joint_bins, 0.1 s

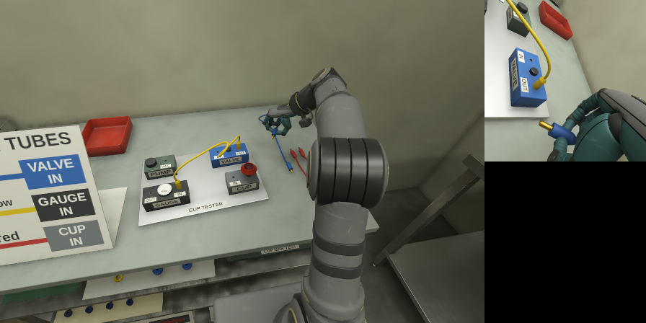R joints 4 24 -19 81 48 67 -84, 547 -51 109, 3 2 -100, 68 73 3, 2, tips 15 28 90, 15 49 91, 5 37 53. Torso joints 435. Base. Head -10 46. Camera 19 144 559, 68 -12 -72, -17 -98 0

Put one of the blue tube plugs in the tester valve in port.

117 122 127 134 119 110 140 0 128 128 128 128 128 128 128 128 128 128 128 128 128 128 128
